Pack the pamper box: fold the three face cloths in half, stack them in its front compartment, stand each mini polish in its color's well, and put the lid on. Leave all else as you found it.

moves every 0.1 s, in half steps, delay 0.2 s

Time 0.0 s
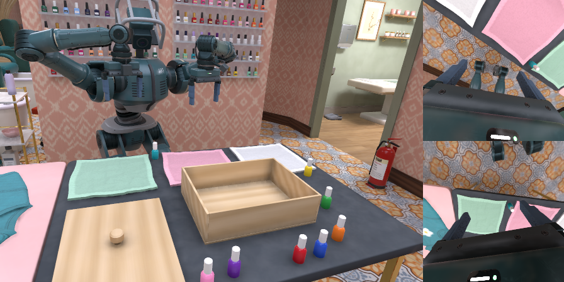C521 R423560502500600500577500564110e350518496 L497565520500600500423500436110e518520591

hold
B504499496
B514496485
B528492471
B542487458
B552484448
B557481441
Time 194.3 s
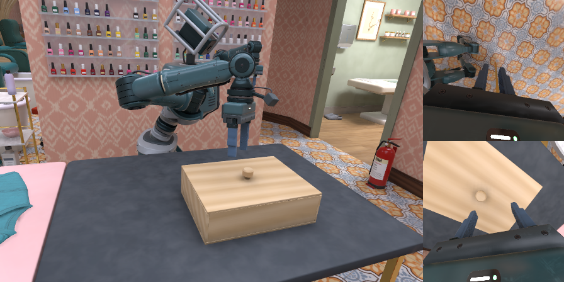C521 R519570417503599483455486412075e447540440 L557569628500600500600500499023e517536689

R399478484479510498500e423514564
R404480484482510498500e432522562
R440488490489506499500
hold
R500500500
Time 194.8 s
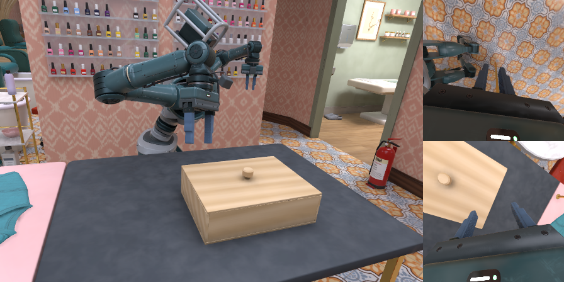C521 R493564413503593465446472421075e426541456 L557569629500600500600500499023e517536689

R501500499500500500500
hold
R500500500
hold
hold
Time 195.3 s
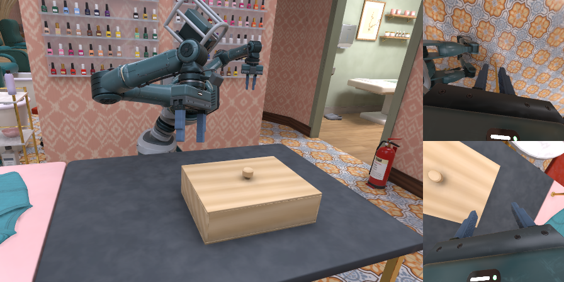C521 R490564413503593462446470422075e425542458 L557569628500600500600500499023e517536689

hold
hold
hold
hold
hold
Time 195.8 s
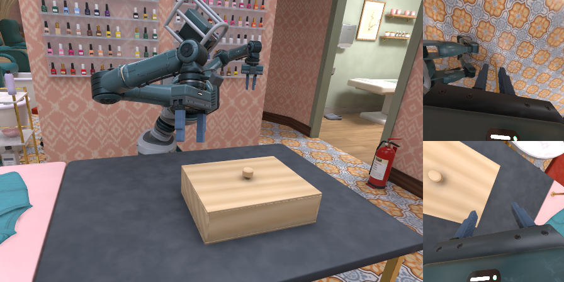C521 R490564413503593463446470422075e424542458 L557569628500600500600500499023e517536689

hold
hold
hold
hold
hold
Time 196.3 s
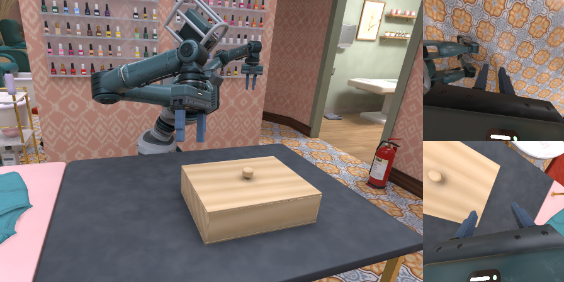C521 R490564413503593463446470422075e424542458 L557569628500600500600500499023e517536689

done
